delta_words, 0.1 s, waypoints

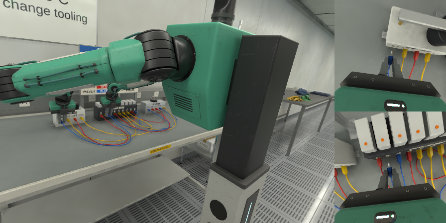R -324 397 1107, -20 94 27, 78 -1 62, 13. L -525 404 941, -23 94 27, 75 0 66, 13. Base. Camera 457, 3 29 96, 99 -11 0

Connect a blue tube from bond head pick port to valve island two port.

R left 3 down 12 away 7 ccw 1 close 13 L left 2 down 6 away 2 tipaway 0 close 13 B501500500
